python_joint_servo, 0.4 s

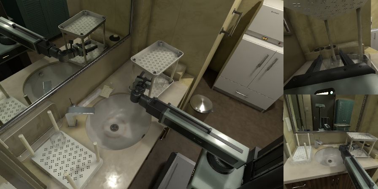R joints 2 74 -87 -78 -91, 686 -274 943, 16 -98 -5, -99 -17 0, 66. Torso joints 456. Camera 331 621 1791, 26 -61 -75, -85 -51 12
arm.servo_j([0.037, 0.074, -1.518, -1.368, -1.584])
arm.gripper.move(0.066)
torso.move(0.456)

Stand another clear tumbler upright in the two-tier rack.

arm.servo_j([0.041, 0.072, -1.517, -1.354, -1.585])
arm.gripper.move(0.060)
